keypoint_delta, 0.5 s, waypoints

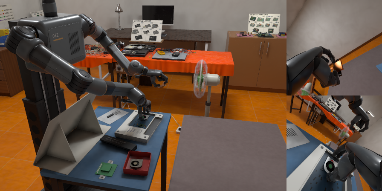R -11 743 1326, 5 99 12, 36 -13 92, 62, tips 16 8 124, 27 83 125, 6 90 125, -14 43 56. L 116 637 1531, 47 88 -1, -88 47 4, 14, tips 17 -25 108, 26 -67 110, 6 -45 63, -14 -43 57. Base. Camera 1558, -1 42 91, 100 2 0

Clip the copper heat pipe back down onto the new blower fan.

R502500508503500506499500497t500500500i500501500m500493500r500499502 L500500500512494501488507502t504478489i498522486m500500500r500500501 B500500500
